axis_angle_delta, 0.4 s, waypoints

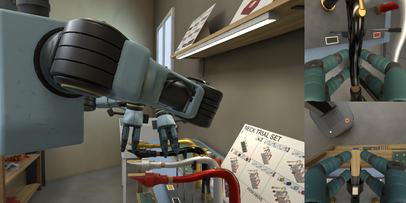R 363 89 211, -13 8 -99, 53 85 0, 12, tips 19 -13 131, 19 16 131, -19 14 130, -19 -14 130. L 488 7 191, -18 -46 -87, -54 -69 47, 13, tips 19 14 131, 19 -16 131, -19 -15 131, -19 13 131. Base. Camera -80 -558 427, 65 76 -7, 76 -65 1

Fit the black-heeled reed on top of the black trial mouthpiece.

right position: 0.2 -0.1 0.0; rotation: -0.48 -0.87 0.14 0.2; gripper: 0.0; thumb: 0.0 0.4 -0.1; index: 0.0 -0.6 -0.2; middle: 0.0 -0.4 -0.1; ring: 0.0 0.3 -0.1
left position: 0.1 0.1 0.0; rotation: -0.80 -0.47 -0.36 0.8; gripper: 0.1; thumb: 0.0 -1.6 -0.7; index: 0.0 2.4 -1.1; middle: 0.0 2.4 -1.2; ring: 0.0 -2.3 -1.1
base: 0.0 0.0 0.0
